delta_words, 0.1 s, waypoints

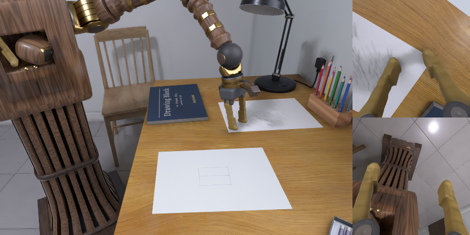R -440 150 525, 0 100 0, -87 0 -49, 100. L 172 411 655, 15 98 -15, -70 0 -71, 40. Camera 437, -3 51 86, 100 6 0

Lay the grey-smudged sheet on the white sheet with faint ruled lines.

R left 1 tipaway 0 L right 1 down 11 tipaway 0
